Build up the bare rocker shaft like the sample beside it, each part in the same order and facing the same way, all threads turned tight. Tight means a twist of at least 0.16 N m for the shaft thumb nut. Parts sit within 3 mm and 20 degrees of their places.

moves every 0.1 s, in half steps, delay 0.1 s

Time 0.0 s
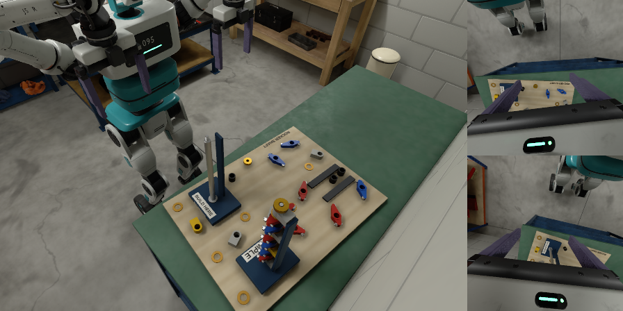C550 R425618395500600500567500574128e352566394 L498622459500600500566500575128e504568532

hold
R500496500 L500496500
R500488500e500488500 L500488500e500488500
R500484500e500482500 L500484500e500482500
R500490500e500488500 L500490500
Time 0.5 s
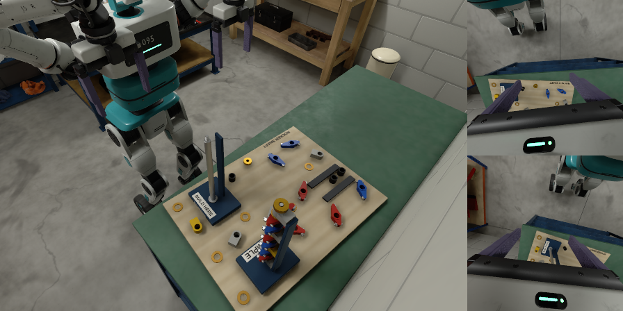C550 R425616395500600500567500574128e352565394 L498620459500600500566500575128e503567532

hold
hold
hold
hold
L500498502500492502500
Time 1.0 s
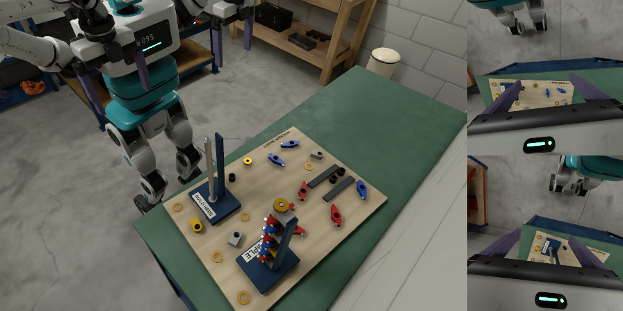C550 R425615395500600500567500574128e352563394 L498620459500600500566500575128e503566532

L500496502502480502500
L499496506503464504500
L497494508505450507500
L499492508505442509500e493490505
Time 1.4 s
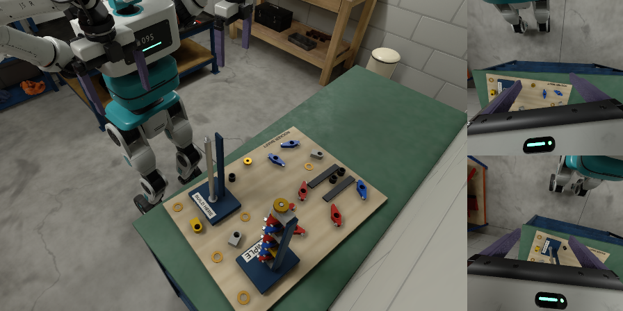C550 R425615395500600500567500574128e352563394 L497619459498600501554500584128e503565532

L499492508503440510500e491488509
L499492508501440510500e494492515
L499492508501440510500e495494519
L501492506499438510500e495494523
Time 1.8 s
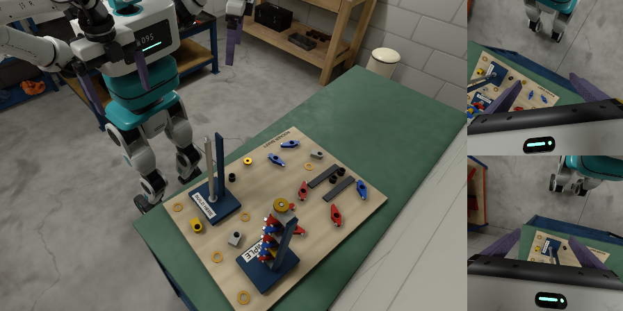C550 R425615395500600500567500574128e352563394 L497617461490599501512500599128e502563534

L501492504499438510500
L499492504497440508500
L501492504495440509500
L501490506495438509500e503506538
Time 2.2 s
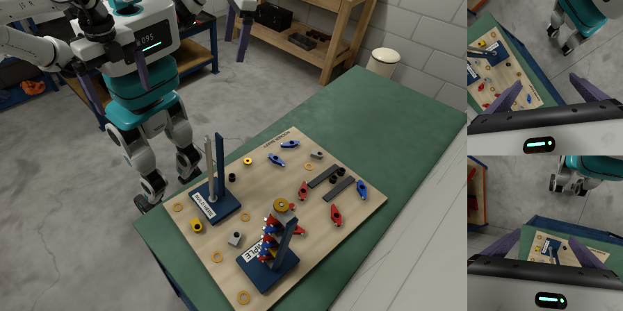C550 R425615395500600500567500574128e352563394 L497616462484598494466500594128e501562540

L503492506495438509500e505510538
L503492504493438507500e510516539
L503492504493438507500e506514542
L505490503493440507500e506516540
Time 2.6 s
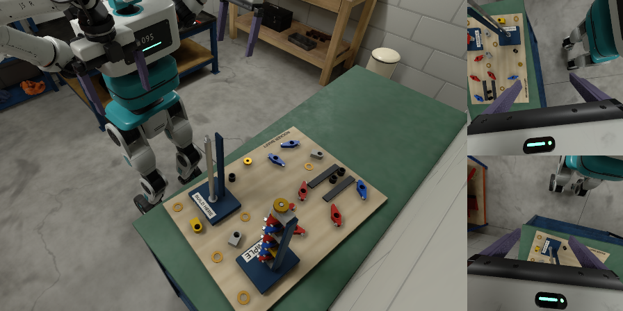C550 R425615395500600500567500574128e352563394 L498614463483597482427500569128e502565548

L506490503491440505500e507520537
L506492503490438503500e505520538
L506492503490438503500e504516532
L507490505490438501500e498510529
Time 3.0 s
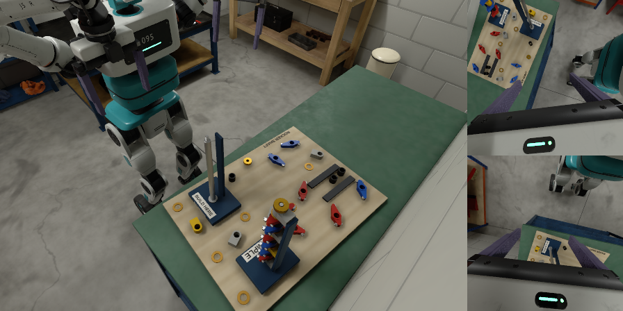C550 R425615395500600500567500574128e352564394 L499612464491595469404500529128e503568557

L509490507490438501500e497508525
L509490507490438499500e500508516
L509492507490438499500e499502508
L509492507492442499500e498500502
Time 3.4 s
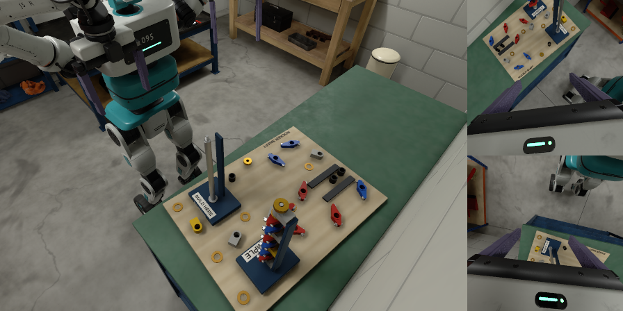C550 R425615395500600500567500574128e352563394 L501610465507592461402500482128e503570562

L509492507492446497500e499498494
L507494505494458497500e503498490
L505496503498474498500
L503500504500488500500
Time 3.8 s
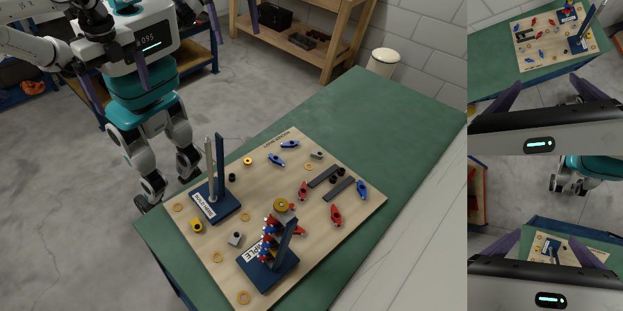C550 R425615395500600500567500574128e352563394 L502608467524589462416500446128e503570562

hold
hold
hold
B500500497
B500500488
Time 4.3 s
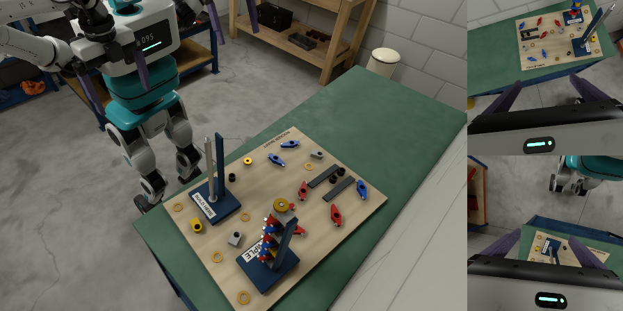C550 R425615395500600500567500574128e352563394 L503608467527589463419500441128e502570561

B501500474
L500500498 B501500461
R498500498 L499500496 B501500450
B501500440
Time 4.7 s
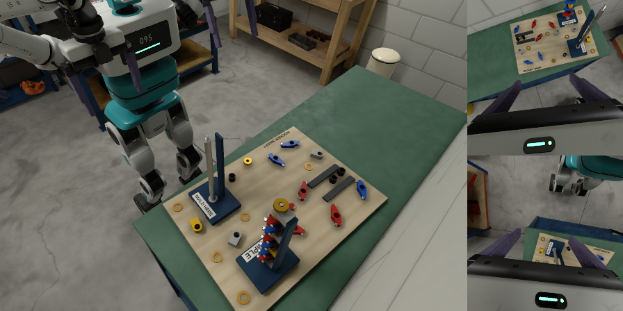C550 R418615393500600500572500570128e344563397 L500608459524589461415500447128e507570554

B502500433
B502500428
L500500498 B502500426
R498500500 B502500426
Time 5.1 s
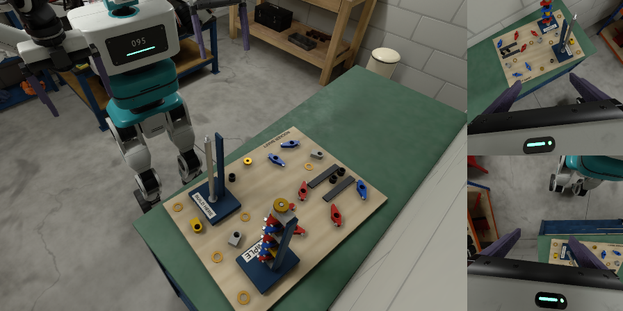C550 R396615391500600500584500554128e325563409 L490608439516589458406500465128e515570530

B502500429
B501500435
B501500443
B501500452
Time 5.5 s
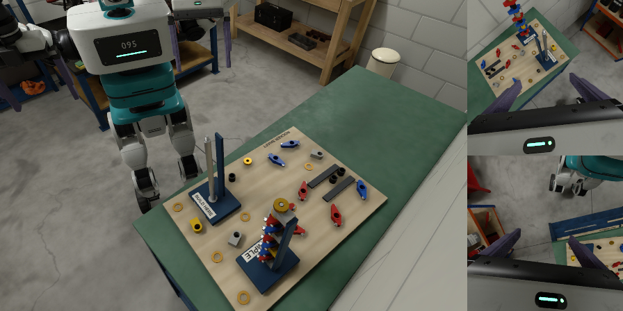C550 R373615392500600500594500535128e307563426 L475608419506589455401500486128e519569503

R502500500 B501500463
L502500502 B501500477
R502500500 B500500490
R504500499
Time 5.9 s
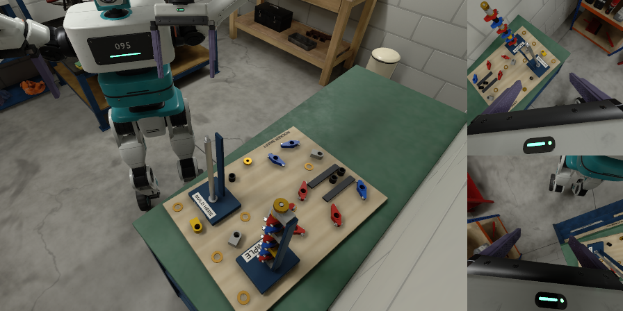C550 R361615396500600500597500523128e299563436 L465608410501589455400500498128e519569488

hold
hold
hold
hold
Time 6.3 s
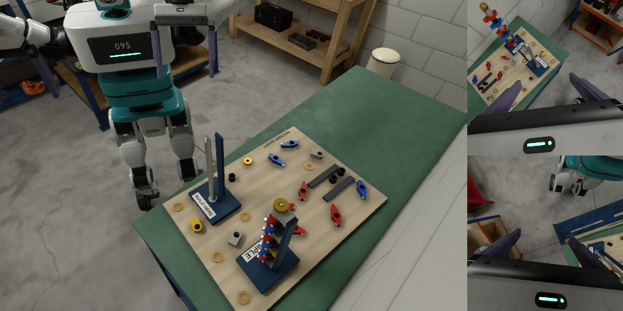C550 R361615396500600500597500523128e299563436 L465608411501589455400500498128e519570488

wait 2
R499500496498500500500
R501500490494502501500
R502500484490502499500
R501500478486504500500e500492512
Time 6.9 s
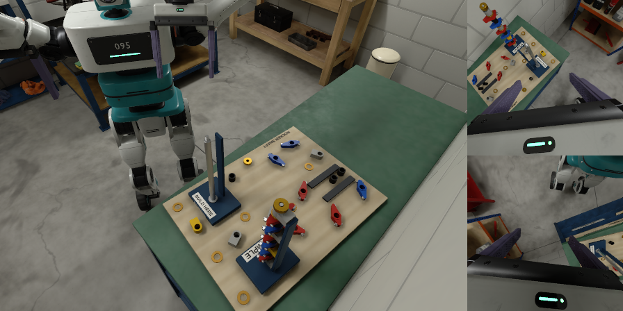C550 R361615394500600497597501522128e299563436 L465608411501589455400500498128e519570488

R500498470482504501500e502488516
R501496464478504501500e501488518
R502492455474504500500e501488520
R499486450468504501500e499486524
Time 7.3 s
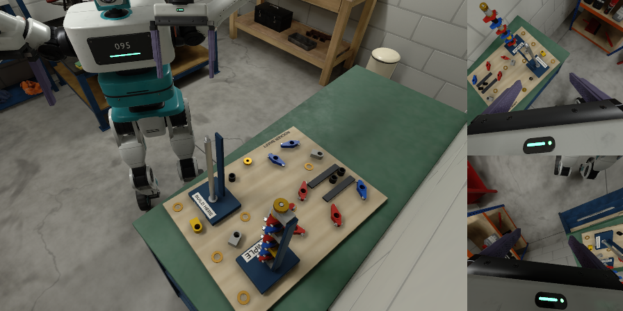C550 R361615387499598483598504519128e300561439 L465608411501589455400500498128e519570488

R498480446464504499500e498486527
R500474439462502499500e498484531
R497466438458500500500e501484534
R499456437456498500500e500484540
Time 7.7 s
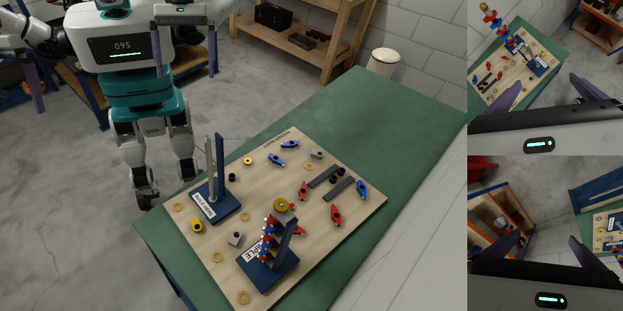C550 R361610375499590456598509515128e300558445 L465608411501589455400500498128e519569488

R500446439452496501500e500484542
R502436443450492501500e499484547
R505428451450486501500e497486553
R509420460450482503500e496488555
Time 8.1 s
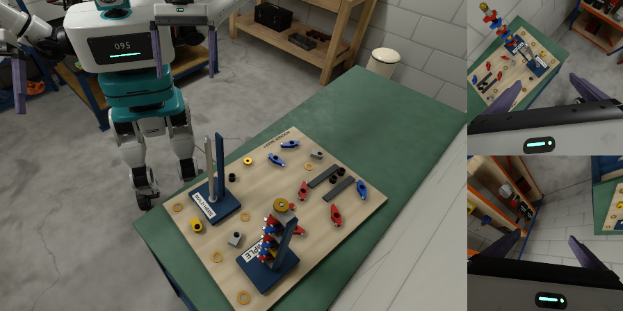C550 R361598362502569427598515516128e300554454 L465608411501589455400500498128e519570488

R510416470448480505500e494492557
R509414481449476507500e490498560
R503418490451470511500e480508559
R493426495454468517500e467520551
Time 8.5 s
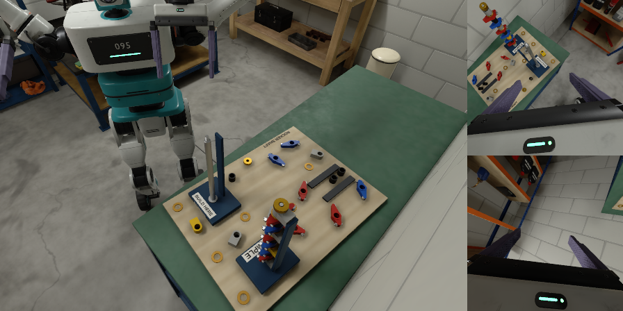C550 R363579356513537408593527524128e298553466 L465608411501589455400500498128e519570488

R482440499458468520500e455534539
R476456503461470524500e447546528
R479472507463470525500e444552520
R488490516464468529500e443558512
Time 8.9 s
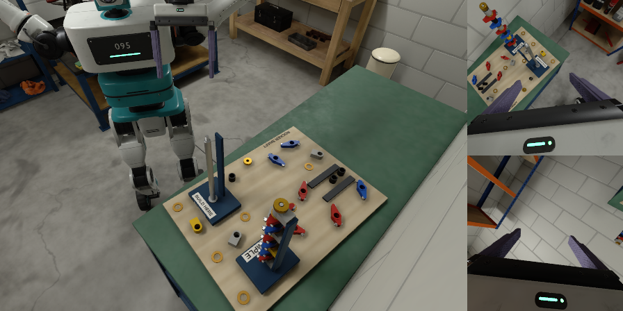C550 R359568356532512406580550534128e289559475 L465608411501589455400500498128e519570488

R499506524464466533500e444564506
R513524533467464535500e448568501
R526540541467462537500e453570497
R540556551467458539500
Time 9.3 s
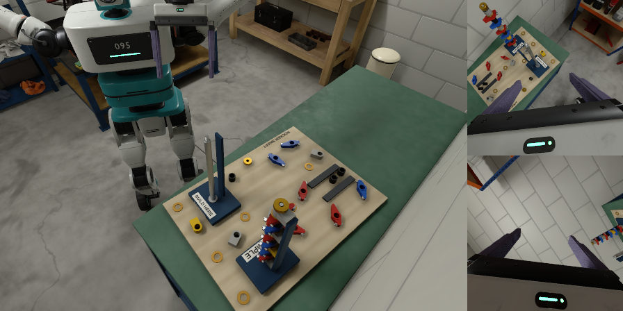C550 R360571362555499417554576535128e277573477 L465608411501589455400500498128e519570488

R551572563467456539500
R559584574467452541500e467574478
R566594584465448541500
R567600591463446542500e477570467
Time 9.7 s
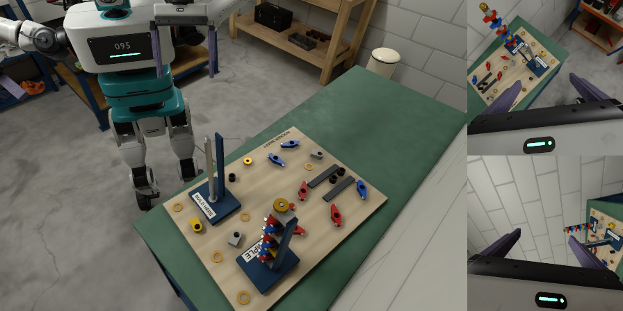C550 R371587377581501441517595525128e269589474 L465608411501589455400500498128e519570488

R562588596461446538500e484572460
R546560584464450529500e490572455
R531526560469458521500e495558452
R520506540474466516500e503546447
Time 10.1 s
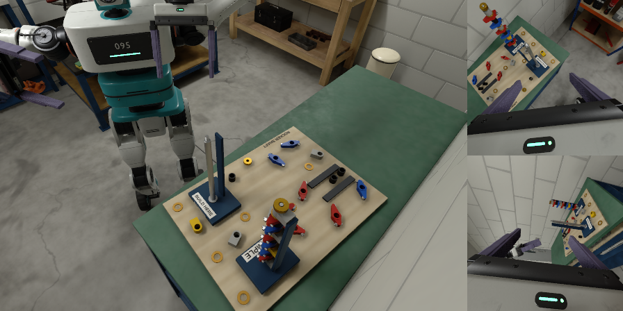C550 R383603396596511474488599497128e265605466 L465608411501589455400500498128e519570488

R517500532476470514500e505538447
R516502530478472515500e508530444
R516506526476472517500e514520441
R515512520477474521500e520514441
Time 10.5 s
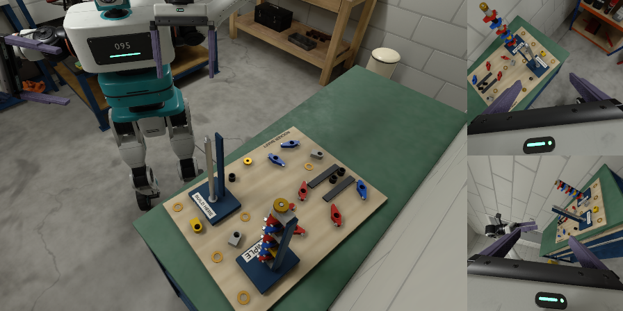C550 R387603403598520493479595475128e266614455 L465608411501589455400500498128e519570488

R514516516475478524500e520502443 Le500498500
R514518512475480526500e523490446 Le500502500
R509520507476480528500e523484450
R506520501476484530500e524476454
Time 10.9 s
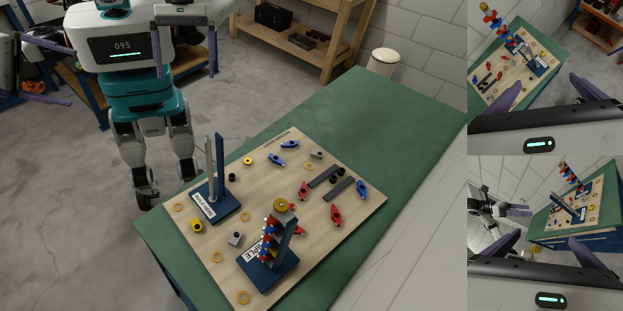C550 R390607406593537505469583454128e270614442 L465608411501589455400500498128e519569488

R501520496476486532500e526470456
R499518490476488532500e525466462
R494516487476492532500e526462468
R492512483476494532500e523460475
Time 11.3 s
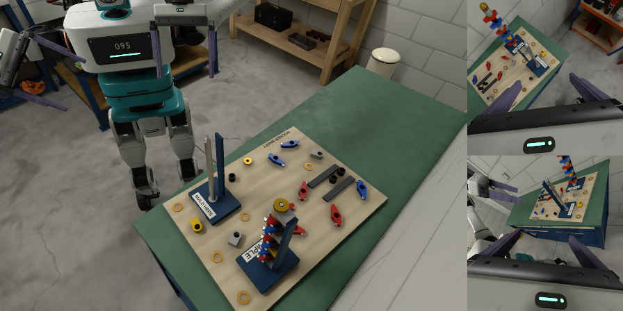C550 R390612405581559505457564436128e276608432 L465608411501589455400500498128e519570488

R489510479478496529500e523460479
R484506476480500529500e522458485
R483502476480502529500e523456489
R481498476480502527500e523458491
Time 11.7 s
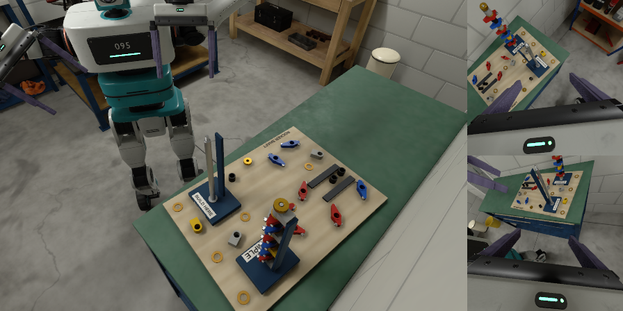C550 R387613400565576495446541427128e281599428 L465608411501589455400500498128e519570488

R481494476481502525500e520460495
R479492477483504523500e518460499
R479490477485504520500e516464502
R481490480487504520500e514468502
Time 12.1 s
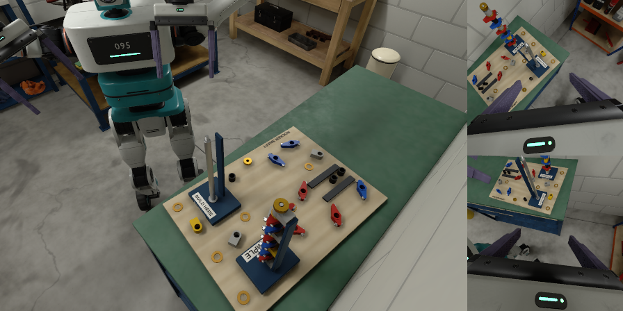C550 R383612395550585483439521424128e285590427 L465608411501589455400500498128e519570488

R481488482486506518500e514472502
R484488486488506514500e510478503
R486490488491504511500e509480505
R488492490493504509500
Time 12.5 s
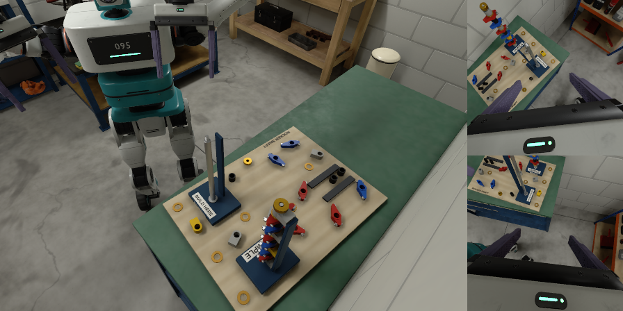C550 R379609391538588473434506425128e288584427 L465608411501589455400500498128e519570488

R491492491495502507500
R493494495497502505500
hold
hold
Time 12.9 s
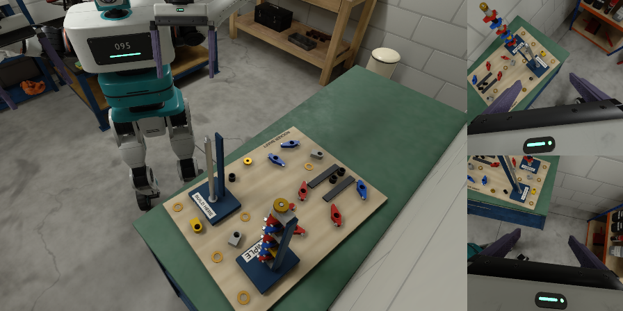C550 R377608390534589470433500426128e290582428 L465608411501589455400500498128e519570488

B500500501
B505500507
B514500520
B525501535
R505502495 B535502548
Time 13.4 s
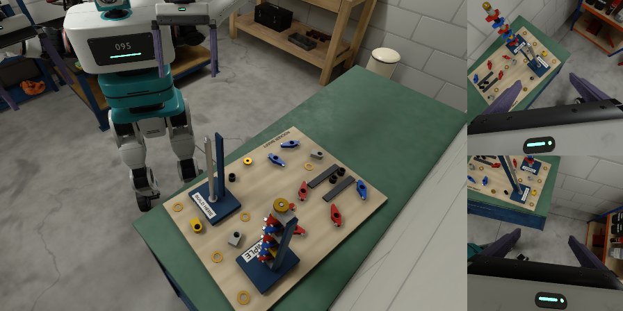C550 R382608386535589471436500423128e295582416 L469607410503589455400500494128e521570490

R506502497 L504502497 B543502559
L504502499 B548502567
B551503571
L502500502 B551504570
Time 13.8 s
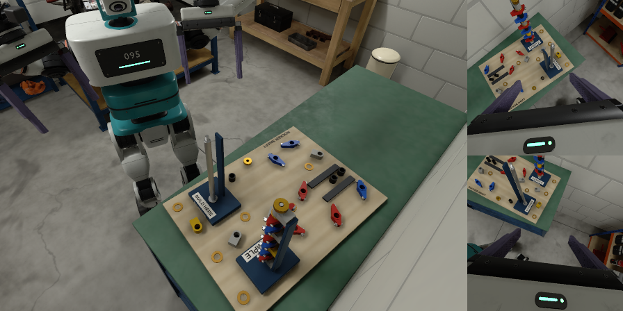C550 R410608367540589478451500413128e320582379 L491608407511589456403500476128e527570495

L502500502 B548503567
B542503560
B535502551
B527501538
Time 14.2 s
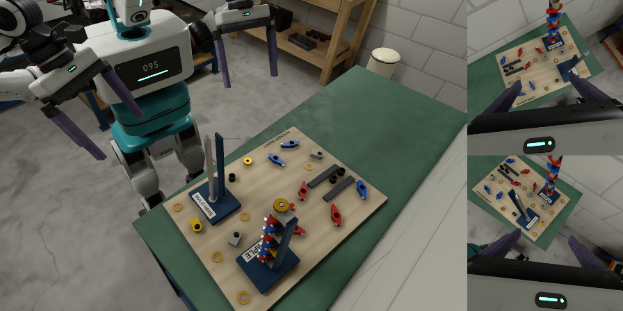C550 R440608354543589485467500406128e344582354 L512608407518589459409500459128e531570500

B517500523
L496498499 B506500509
R494498501
hold
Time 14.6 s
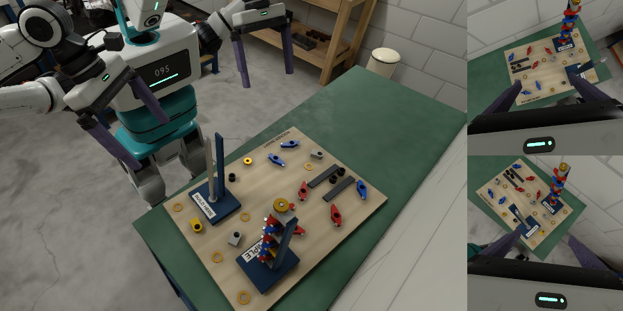C550 R454608349544589489475500403128e358582342 L522608409521589460412500452128e533570503

hold
hold
hold
hold
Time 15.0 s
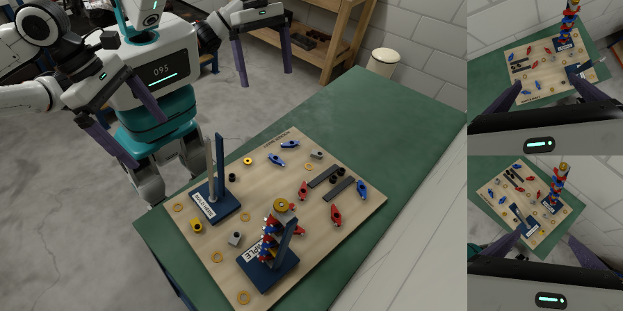C550 R453608350544589489475500403128e357582343 L521608409522589460412500452128e532570503

R504508499500494500460
R510518499500484502460
R516532498501472506460
R522542499501460508460
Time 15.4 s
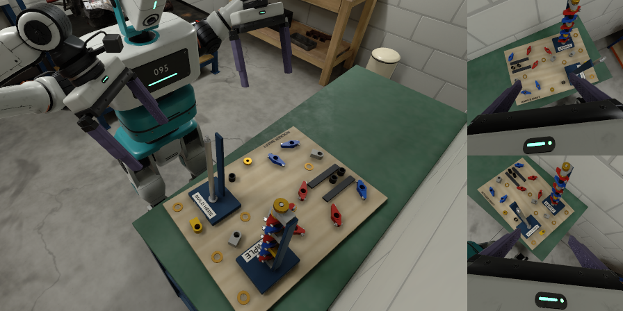C550 R454610350544589491480500402122e358583342 L521608409522589460412500452128e532570502

R530554500499448508462
R532560498499442508500
R532564496499442508500
R532564496497442508500e546518483
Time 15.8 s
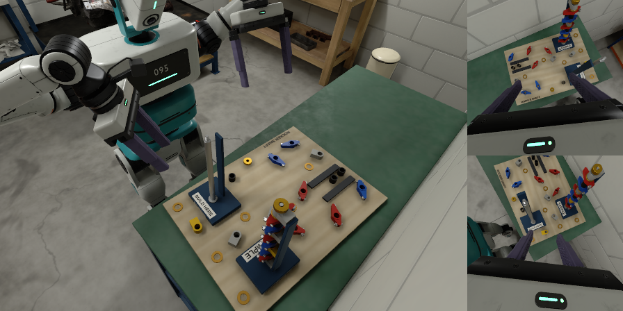C550 R459621349539592507516500401062e364588338 L521608409522589460412500452128e532570502

R530564496495440509500e553514487
R529562494495440507500
R531562494493440507500
R531564492493440507500
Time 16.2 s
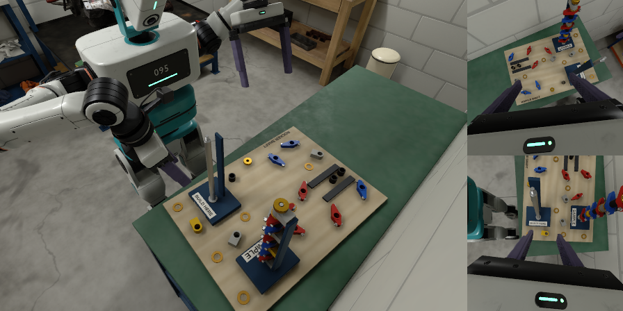C550 R467637348525595520562500422062e380593334 L521608409522589460412500452128e532570502

R529562492493440505500
R529562490490442503500
R531562490490442503500
R531564490490440503500
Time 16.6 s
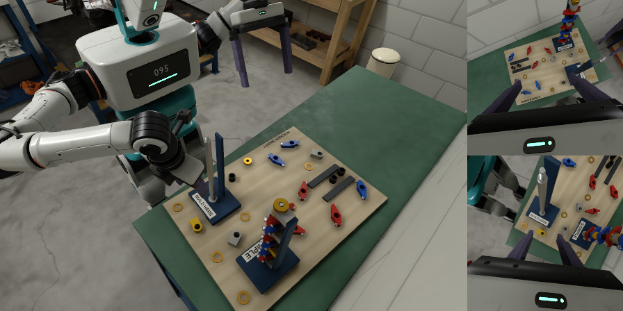C550 R473649346512597523588500452062e391597333 L521608409522589460412500452128e532570502

R531564488490440501500e560518508
R531562488490440499500
R533560487490442499500
R533564487490442499500
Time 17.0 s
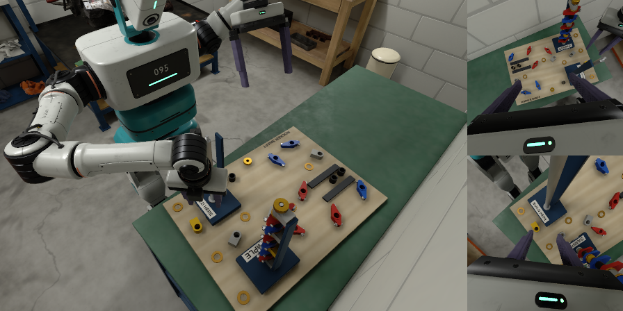C550 R480662344501598519600500495062e404602334 L521608409522589460412500452128e532570502

R535564487490440497500
R535562487489440495500
R535560487489440493500
R537562487491440493500
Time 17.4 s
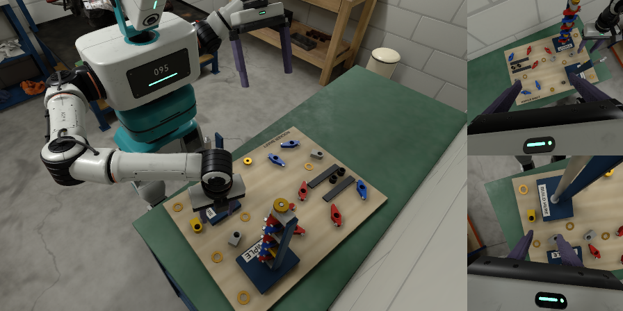C550 R487676341495599511592500539062e415609338 L521608409522589460412500452128e533570502

R537562487491442493500
R537560487493442493500
R535556487493446493500
R529550490495454493500
